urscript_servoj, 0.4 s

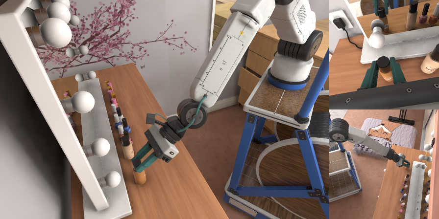R joints -74 46 93 -140 17 -31, 505 760 87, 41 72 -56, 87 -49 0, 27. Camera 196 1008 601, 48 -62 -63, -82 -57 -6
servoj([-1.2923, 0.7942, 1.6169, -2.4410, 0.3022, -0.5462])
rq_move(192)

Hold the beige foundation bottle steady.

servoj([-1.2924, 0.8038, 1.6168, -2.4600, 0.3094, -0.5262])
